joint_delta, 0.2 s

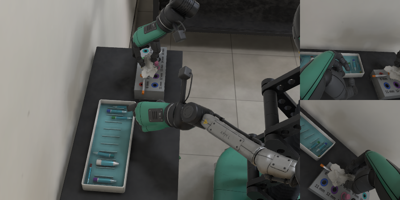R joints 99 26 -108 102 -128 62 -99, 517 2 103, 1 0 -100, 99 16 1, 8, tips 12 29 125, 24 53 126, 7 51 128, -10 43 56, -22 42 51. L joints 71 74 -94 119 27 -23 112, 492 164 89, 17 -69 -71, -97 -24 0, 9, tips 18 -30 106, 18 -65 109, 6 -43 74, -10 -41 66, -21 -39 60. Torso joints 305. Base. Camera 385 897 960, 9 -65 -75, -99 -13 0

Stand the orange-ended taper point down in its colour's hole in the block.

R500500500499500499500492t504521494i498491497m498490495r500500499l500500500 L500499500500500499500523t501519517i497475517m500500500r500500499l500500500 B500500500
